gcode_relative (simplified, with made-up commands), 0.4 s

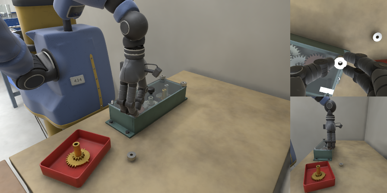R 594 -97 925, 0 -1 -100, 24 -97 1, 16, tips 0 -19 176, 15 19 178, -15 20 177. Base. Camera 1000 -501 1283, -58 65 -48, 74 67 0

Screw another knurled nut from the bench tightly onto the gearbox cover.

G91 G1 X1.6 Y-0.6 Z-0.2 A0.0 B-0.5 C-42.4 S1.4
